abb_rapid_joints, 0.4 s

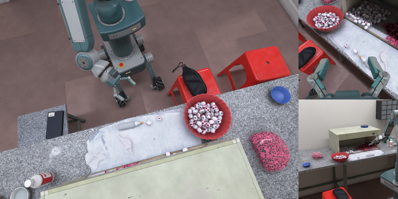R joints 23 25 116 97 45 42, 578 -83 203, 74 45 -50, 55 -84 6, 70. Camera 826 -70 813, -29 8 -95, 41 91 -5
MoveAbsJ [22.9,25.5,115.8,96.9,44.8,41.7], vmax, fine, tool0;
g_MoveTo 69.8;

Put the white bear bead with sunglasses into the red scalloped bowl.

MoveAbsJ [17.8,39.7,102.7,89.0,42.5,46.6], vmax, fine, tool0;
